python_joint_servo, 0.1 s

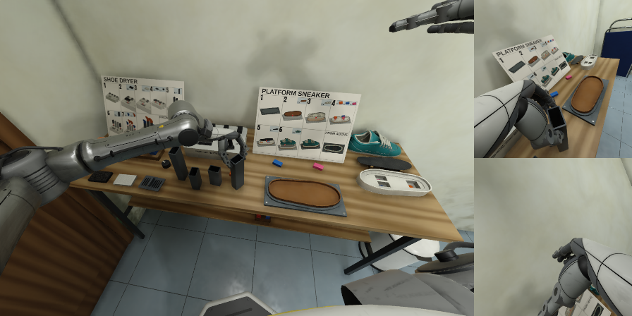R joints 10 83 50 132 -125 96 -58, 474 -456 564, 93 22 -30, 24 -97 4, 104, tips 9 -10 133, 25 112 135, 7 113 135, -11 113 131. L joints 68 33 -67 105 79 -51 32, 556 -116 162, -36 -22 -91, -53 85 1, 40, tips 14 -22 134, 25 -77 135, 6 -78 135, -11 -45 61. Torso joints 713. Base. Camera 133 -21 632, 67 -15 -73, -23 -97 0
right.servo_j([0.168, 1.441, 0.875, 2.312, -2.182, 1.679, -1.009])
right.gripper.move(0.104)
right.move_thumb(0.009, -0.010, 0.133)
right.move_index(0.025, 0.112, 0.135)
right.move_middle(0.007, 0.113, 0.135)
right.move_ring(-0.011, 0.113, 0.131)
left.servo_j([1.191, 0.575, -1.169, 1.840, 1.383, -0.883, 0.557])
left.gripper.move(0.040)
left.move_thumb(0.014, -0.022, 0.134)
left.move_index(0.025, -0.077, 0.135)
left.move_middle(0.006, -0.078, 0.135)
left.move_ring(-0.011, -0.045, 0.061)
torso.move(0.713)
base.move(0.000, 0.000, 0.000)

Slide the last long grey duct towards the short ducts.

left.servo_j([1.167, 0.592, -1.173, 1.884, 1.291, -0.871, 0.668])
left.gripper.move(0.025)
left.move_thumb(0.015, -0.035, 0.132)
left.move_index(0.025, -0.070, 0.134)
left.move_middle(0.007, -0.072, 0.133)
left.move_ring(-0.011, -0.046, 0.060)
